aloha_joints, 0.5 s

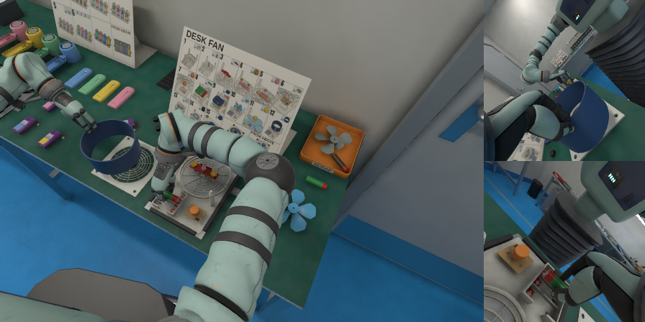R joints 88 35 -87 82 -85 97 45, 417 -43 56, 0 0 -100, -96 29 0, 6, tips 13 27 105, 13 52 105, 6 38 53. L joints 62 50 -40 60 -97 113 54, 541 227 112, -8 -27 -96, 27 92 -29, 0, tips 13 -33 104, 18 -41 105, 3 -43 105. Torso joints 223. Base. Camera 127 -276 738, 54 7 -84, 19 -98 4
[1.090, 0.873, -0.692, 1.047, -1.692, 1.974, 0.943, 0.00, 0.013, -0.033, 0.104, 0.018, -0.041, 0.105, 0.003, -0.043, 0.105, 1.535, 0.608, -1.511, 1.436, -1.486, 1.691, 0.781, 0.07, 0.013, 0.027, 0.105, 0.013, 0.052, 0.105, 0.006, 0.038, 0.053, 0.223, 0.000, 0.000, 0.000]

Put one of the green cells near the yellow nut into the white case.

[1.090, 0.873, -0.691, 1.046, -1.691, 1.975, 0.942, 0.00, 0.020, -0.070, 0.080, 0.014, -0.008, 0.078, 0.004, -0.025, 0.091, 1.401, 0.734, -1.399, 1.569, -1.450, 1.496, 0.752, 0.00, 0.014, 0.043, 0.099, 0.016, 0.036, 0.099, 0.006, 0.038, 0.052, 0.223, 0.000, 0.000, 0.000]
